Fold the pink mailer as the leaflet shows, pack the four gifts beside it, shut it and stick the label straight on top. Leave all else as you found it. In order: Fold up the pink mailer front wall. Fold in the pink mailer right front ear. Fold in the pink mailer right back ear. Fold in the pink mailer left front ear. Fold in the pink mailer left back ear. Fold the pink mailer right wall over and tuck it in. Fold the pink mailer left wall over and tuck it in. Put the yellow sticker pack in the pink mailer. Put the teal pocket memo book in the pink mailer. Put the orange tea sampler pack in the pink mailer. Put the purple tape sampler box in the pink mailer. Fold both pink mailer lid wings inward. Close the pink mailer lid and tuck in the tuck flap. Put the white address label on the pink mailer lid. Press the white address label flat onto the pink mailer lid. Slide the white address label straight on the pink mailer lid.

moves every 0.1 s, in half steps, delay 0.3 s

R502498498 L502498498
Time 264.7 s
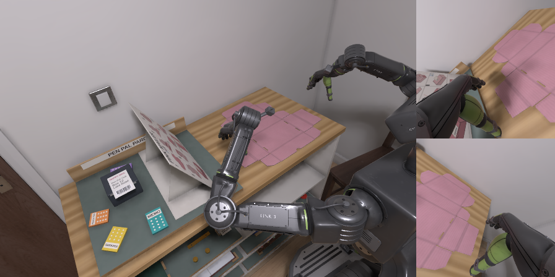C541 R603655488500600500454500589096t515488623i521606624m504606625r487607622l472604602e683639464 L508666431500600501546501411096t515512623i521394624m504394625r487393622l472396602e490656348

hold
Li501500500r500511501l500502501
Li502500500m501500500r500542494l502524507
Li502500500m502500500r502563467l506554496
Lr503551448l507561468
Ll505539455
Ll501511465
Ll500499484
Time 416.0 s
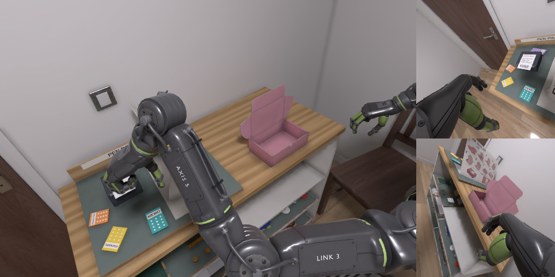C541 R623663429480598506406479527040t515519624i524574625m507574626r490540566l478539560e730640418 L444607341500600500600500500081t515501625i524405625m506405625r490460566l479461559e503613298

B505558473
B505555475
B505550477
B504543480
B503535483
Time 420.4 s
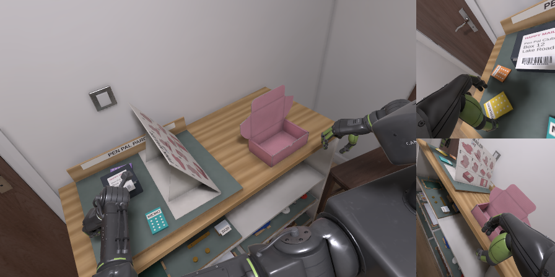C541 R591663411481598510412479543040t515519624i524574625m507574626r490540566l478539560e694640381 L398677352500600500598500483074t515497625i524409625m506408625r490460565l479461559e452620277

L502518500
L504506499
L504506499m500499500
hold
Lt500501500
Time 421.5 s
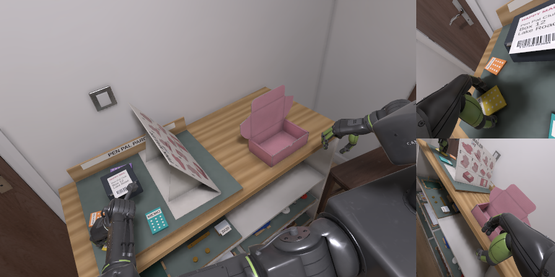C541 R592663411481598510412479543040t515519624i524574625m507574626r490540566l478539560e694640381 L398688352500600501599500483058t515489624i524417626m506417626r490460566l479461560e452622278

Lt501494499i500500499m500500498r500500499l500500499
Lt501489499i499501499m500502498r500500497l501500497
Lt501488499i499504500m500504499
Lt501488499i499506500m500507500r500500497l501499497
Lt501488499i500507500r500500497l501500497
Lm500507499
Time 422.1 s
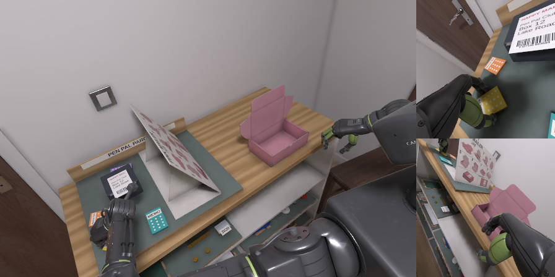C541 R592663411481598510412479543040t515519624i524574625m507574626r490540566l478539560e694640381 L399688352500600500598500483052t515488624i524421625m506421625r490460564l479461558e452622278

Lr500500497l500500498
L502498500r499500497l500500498
L502496500
L500494500i499506499r500499497l500499498
L500492500
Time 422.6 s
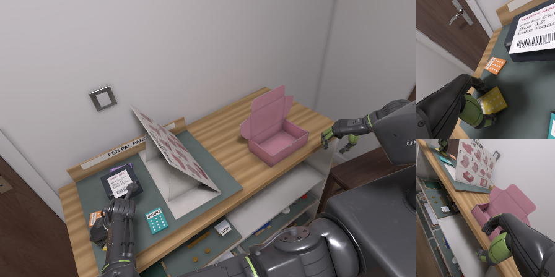C541 R591663411481598510412479543040t515519624i524574625m507574626r490540566l478539560e694640381 L399688352500600500599500483051t515487624i524422626m507422625r491460560l479461554e452622278

L502490500
L504492499t500494500i500503500m500503500r499498499l500499499
L502490500t500492499i500506499m500506499
L500486500t500490498
L502476500t501488498i499507499m500507499
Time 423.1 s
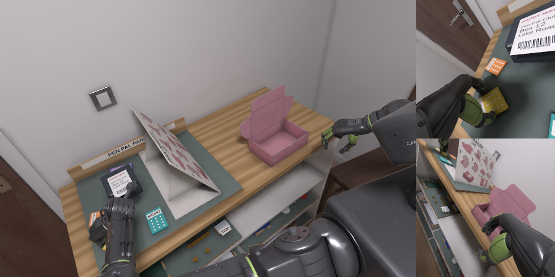C541 R591663411481598510412479543040t515519624i524574625m507574626r490540566l478539560e694640381 L399687352500600500598500483044t515483624i523424625m506424625r490459557l479460552e452621278

L504462499i499505500
L516448499500504500500
L537438502502510498500l500499500
L565440502505516495500
L594450503507526495500e520470448
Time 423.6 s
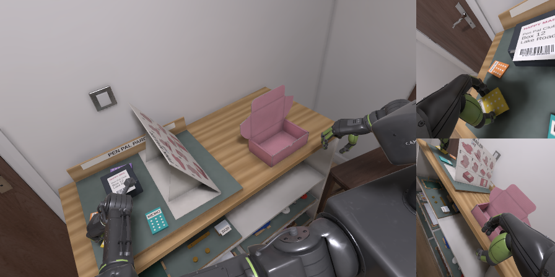C541 R591663411481598510412479543040t515519624i524574625m507574626r490540566l478539560e694640381 L399681352500600500598500482043t515484624i523426625m507426625r490458556l478459551e452620277

L614462504509532492500e524474448
L624466504509534491500
L628470504509534491500
L629470506511536492500
L629470508511536490500
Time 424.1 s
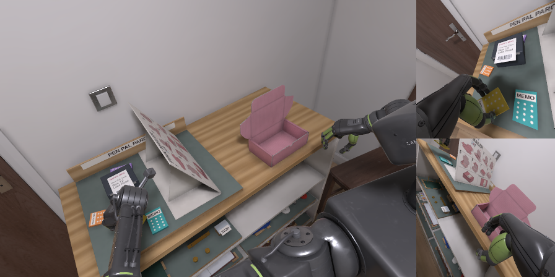C541 R591663411481598510412479543040t515519624i524574625m507574626r490540566l478539560e694640381 L422667353505600506592498462043t515484624i523426626m507426625r490457556l478458551e456613266

L627468510509536491500
L625470518509538492500
L621474531509540494500e491516509
L619476546509544494500
L615478560510548496500
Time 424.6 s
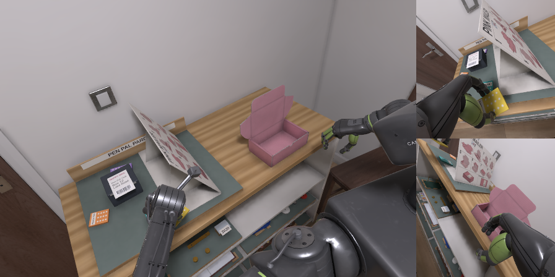C541 R592663411481598510412479543040t515519624i524574625m507574626r490540566l478539560e694640381 L457659354514598511574497433043t515484624i523426626m507426625r490457556l478458551e463607256

L612480567508548499500t503487498r500499499
L612482567508548501500
L610484569510548500500
L605488574510546500500
L595498584508544501500e486552642
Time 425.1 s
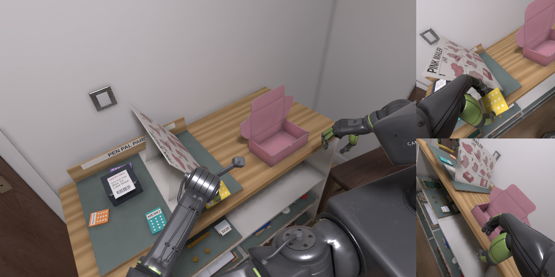C541 R592663411481598510412479543040t515519624i524574625m507574626r490540566l478539560e694640381 L489653368521597511540502408043t516484624i523426626m507426625r490457556l478458551e455615268

L582512594506540501500e505546643
L573522602505538503500t500487498e518544637
L568528607505538503500
L564530609505536503500
L564530609505536505500
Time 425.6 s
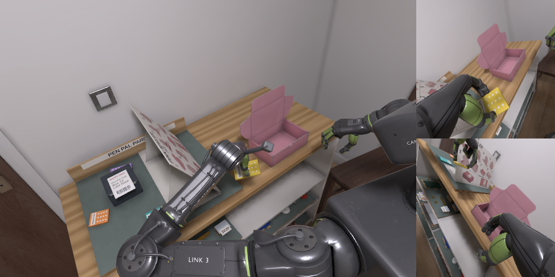C541 R592663411481598510412479543040t515519624i524574625m507574626r490540566l478539560e694640381 L515653391523597508499509400043t516484624i523426626m507426625r490457556l478458551e450629306

L566530609506536509500
L568530607504538512500
L572528606503538516500
L574526606503538518500
L571526600501538520500
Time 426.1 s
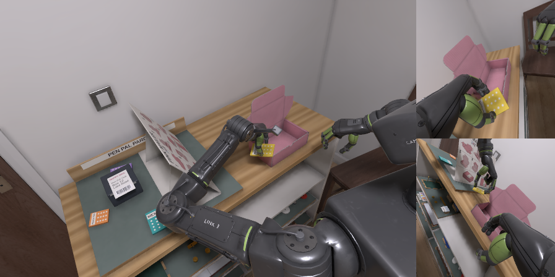C541 R592663411481598510412479543040t515519624i524574625m507574626r490540566l478539560e694640381 L533661420519598503463510408043t516484624i523426626m507426625r490457556l478458551e462638339

L563524591501534518500
L553520579503528516500
L529512544504516510500
L504502512
L492498499502500500500
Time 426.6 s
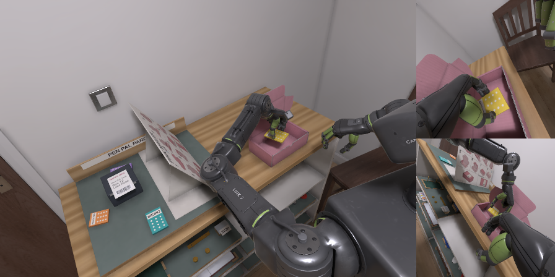C541 R592663411481598510412479543040t515519624i524574625m507574626r490540566l478539560e694640381 L552669448503600499433501426043t516484624i523426626m507426625r490457556l478458551e490636367

hold
hold
hold
L498498498
L495498497
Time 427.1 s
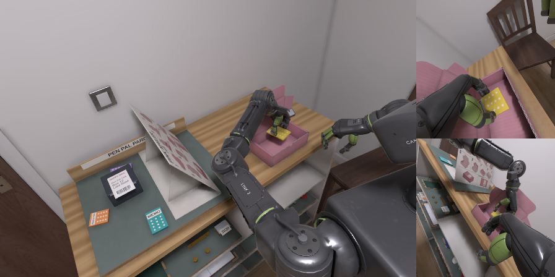C541 R592663411481598510412479543040t515519624i524574625m507574626r490540566l478539560e694640381 L555670451500600500429500430043t516484624i523426626m507426625r490457556l478458551e499634371

L495500495e496494499
hold
hold
hold
L500504498
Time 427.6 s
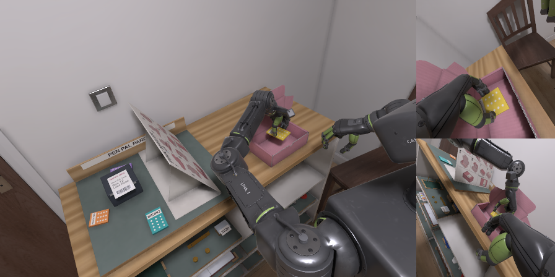C541 R592663411481598510412479543040t515519624i524574625m507574626r490540566l478539560e694640380 L554670451500600500429500429043t516484624i523426626m507426625r490457556l478458551e498634371

L501536496
L501570496
L501580496
L500574498
L499556496
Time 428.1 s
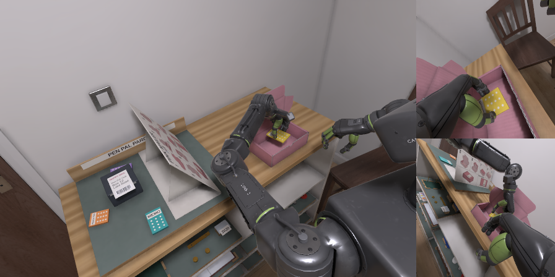C541 R592663411481598510412479543040t515519624i524574625m507574626r490540566l478539560e694640380 L555676451500600500429500429043t516484624i523426626m507426625r490457556l478458551e498635371

L499534496
L498514498
L495512497
hold
hold
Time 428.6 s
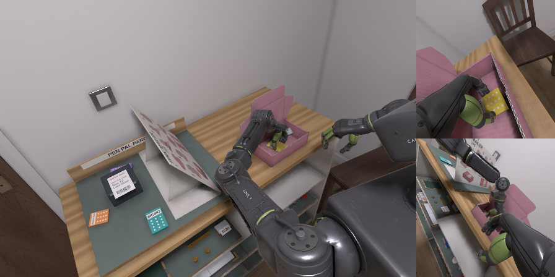C541 R592663411481598510412479543040t515519624i524574625m507574626r490540566l478539560e694640380 L555690451501600500429501429043t515484624i523426626m507426625r490457556l478458551e500644369

L497502496t501491499i500504499m499505498
L497494496t500497500i500501500m500502500
Lt500501500i500499500m500499500
L497494496t500503500i500496500m500496500
Lt500505500i500494500m500494500
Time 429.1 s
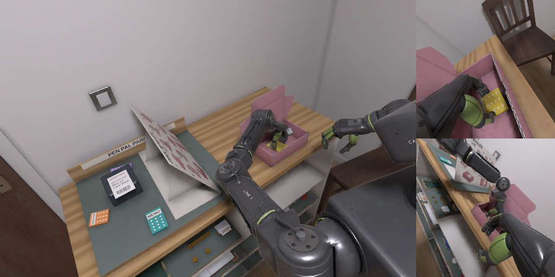C541 R592663411481598510412479543040t515519624i524574625m507574626r490540566l478539560e694640381 L555690451500600500429500429043t515484624i524426626m506425625r490457556l478458551e500644369

Lt500514500i500486500m500486500r500502503l501502503
Lt500510500r500501503l500501503
Lr500502506l500501504
Lm500498500r500501503l500501502
Lr500500502l501502504
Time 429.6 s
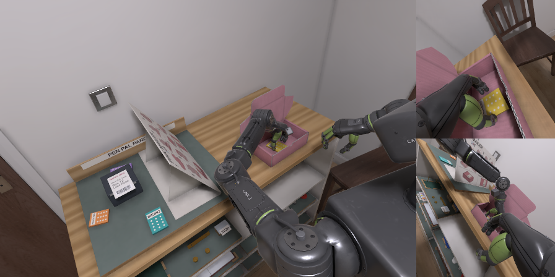C541 R592663411481598510412479543040t515519624i524574625m507574626r490540566l478539560e694640380 L555689451500600500429500429063t515493624i524415626m507415626r490458557l478459553e500644369

Lr500500502
Ll501501503
L498474498t500505500i500495500m500494500r500500502
L498434498r500500502l500500501
L495412485502504500500r500500502e476456502
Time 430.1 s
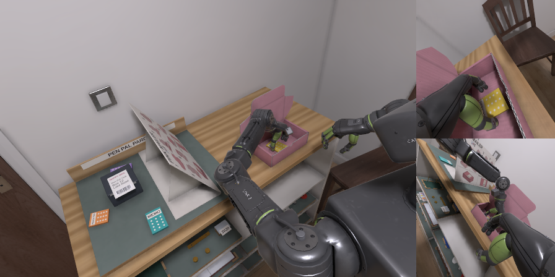C541 R592663411481598510412479543040t515519624i524574625m507574626r490540566l478539560e694640380 L555689451501600500429500429071t515496624i524410626m507410626r490459562l478461558e500644369

L488416461504506501500
L473432431508510501500r500501501
L462448403510516500500r500501501
L453462382512520502500
L451468374514522502500
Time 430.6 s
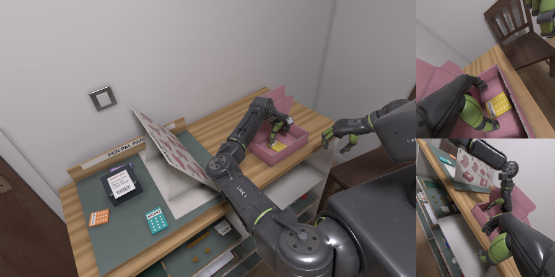C541 R592663411481598510412479543040t515519624i524574625m507574626r490540566l478539560e694640380 L553672446500600503427502432081t515501624i524406626m507405626r490459565l478461559e494637368

L446474377514520500500
L435480383512516500500
L421492389512510500500e421494377
L408502395514506498500
L399506401514504496500
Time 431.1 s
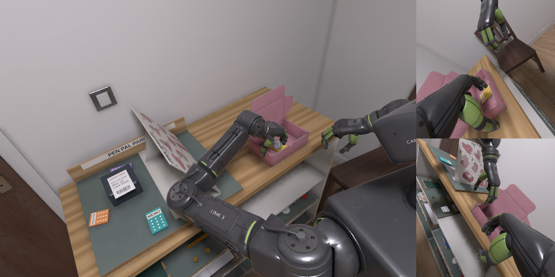C541 R592663411481598510412479543040t515519624i524574625m507574626r490540566l478539560e694640380 L539663415500599517416509446081t515501624i524406626m507405626r490460566l478461559e468638348

L395510403514504496500
L394510408512502498500
L393508414508500501500
L390504420507500503500
L385502427503498506500
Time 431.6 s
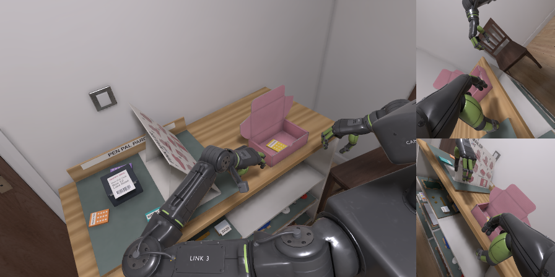C541 R592663411481598510412479543040t515519624i524574625m507574626r490540566l478539560e694640380 L513664388503595530414518452081t515501624i524406626m507405626r490460566l478461559e451635307

L382504432499496506500
L382504434499498506500e530446432
L382506446495500505500e520474458
L377508465486502504500
L374516488478504502500
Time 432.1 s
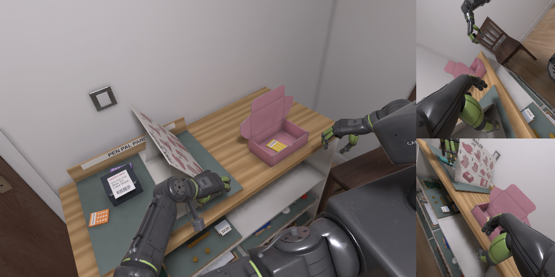C541 R592663411481598510412479543040t515519624i524574625m507574626r490540566l478539560e694640380 L482666368499594533414517451081t515501624i524406626m507405626r490460566l478461559e454615271

L370520509469506499500
L378522520467506497500
L394520521469504499500
L406518517472504501500
L439512512480504499500
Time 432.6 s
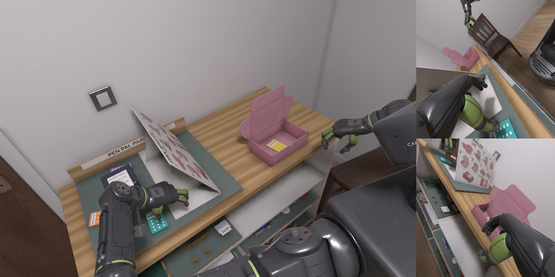C541 R592663411481598510412479543040t515519624i524574625m507574626r490540566l478539560e694640381 L451669362499598520413509452081t515501624i524406626m507405626r490460566l478461559e453618274

hold
L500498502
L504496499498500502500
hold
hold
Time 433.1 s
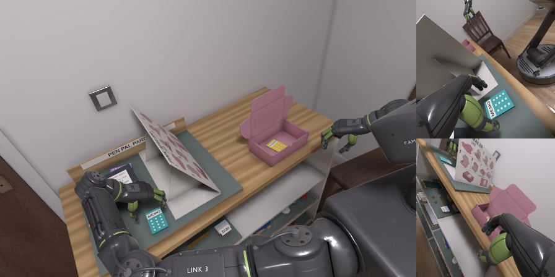C541 R591663411481598510412479543040t515519624i524574625m507574626r490540566l478539560e694640381 L430673365501600501411501454081t515501624i524406626m507405626r490460566l478461559e450631298

hold
Le500492498
L504496501
hold
L504498499
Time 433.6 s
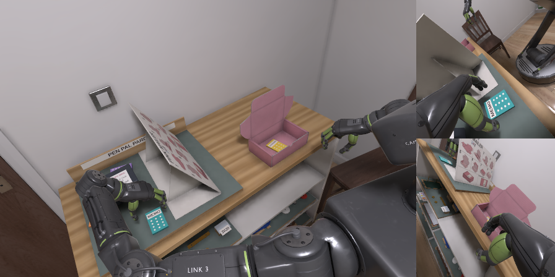C541 R591663411481598510412479543040t515519624i524574625m507574626r490540566l478539560e694640381 L430673365501600500411501454081t515501624i524406626m507405626r490460566l478461559e450631298

hold
hold
L508528501t500497501
L514558502t500490501i500503500m500504500r500500499
L512564502500502500500t500498500i500502500m500503500r500500501
L506554499t500491500i500504500m500505499r500500499
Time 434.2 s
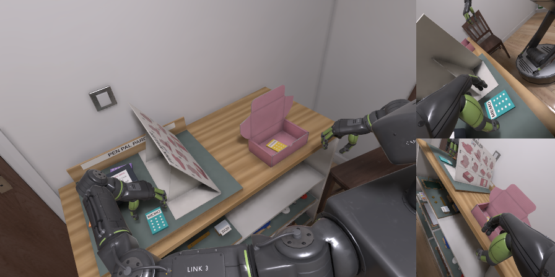C541 R591663411481598510412479543040t515519624i524574625m507574626r490540566l478539560e694640380 L430673366501600500411501454081t515501624i524406626m507405626r490460566l478461559e450630298

L502540500t500504500i500499500m499500500r500500501
L502526500t500504500i500499500m500499500
L502512498
L499512496t499505499
Lt499505499
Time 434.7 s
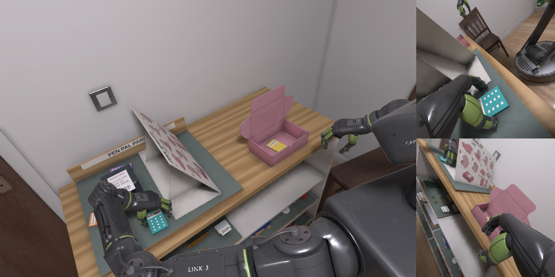C541 R591663411481598510412479543040t515519624i524574625m507574626r490540566l478539560e694640380 L432688366501600500411501454070t516494625i524409626m507409625r490460566l478461559e450634298

L497512496t499506499m500498501
Lt499497500i500505500m500506501
L497504496498500500500t499489500i500511500m500512501
L497500496t500488500
L498498498t500489500i500510500m500512500
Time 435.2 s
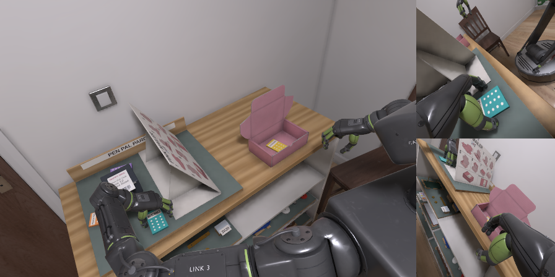C541 R592663411481598510412479543040t515519624i524574625m507574626r490540566l478539560e694640380 L433688367500600501411501454075t516497625i524407626m506408625r490460566l478461559e450634298

L500500498t500490500i500511500m500512500
Lt500501500i500500499m500501500
Lt500495499i500500499m500501499r500500499
Lt501489499i499501499m500502499r500500497l501499498
Lt501487499i499504500m500504499l501499497
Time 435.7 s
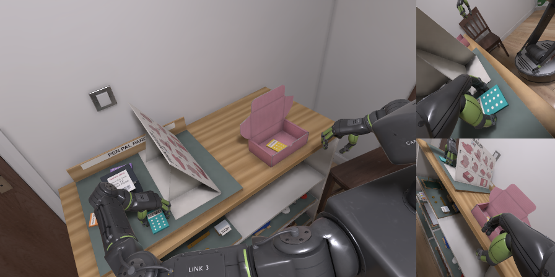C541 R591663411481598510412479543040t515519624i524574625m507574626r490540566l478539560e694640380 L432688366501600500411501454055t515489625i524419626m506419626r490460566l478461559e450634298

Lt501489499r500500497
Lt501488499i500507500m500507499r500500497l501499498
Lr500500497l501500498
Lr500500497l500500498
L502498498
